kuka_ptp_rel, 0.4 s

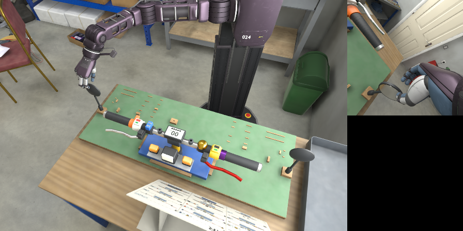R joints 105 94 -96 62 79 -58 -15, 362 -702 1063, -9 -25 -96, 94 -35 0, 27, tips 13 21 104, 20 60 105, 5 60 105, -8 33 55, -18 33 50. Torso joints 700. Base. Camera 1015 -285 1725, -59 -7 -80, -5 100 -5

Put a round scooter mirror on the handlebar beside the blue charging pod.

PTP_REL {A1 -1.05, A2 -0.12, A3 -1.02, A4 -0.73, A5 1.66, A6 1.88, A7 -0.97}
GRIP(13.7)
SET_thumb({thumb_x -0.3, thumb_y 2.4, thumb_z -0.5})
SET_index({index_x -0.1, index_y -2.9, index_z -0.8})
SET_middle({middle_x 0.0, middle_y -2.7, middle_z -0.2})
SET_ring({ring_x 0.1, ring_y 0.6, ring_z 0.2})
SET_little({little_x -0.4, little_y 0.1, little_z -0.4})
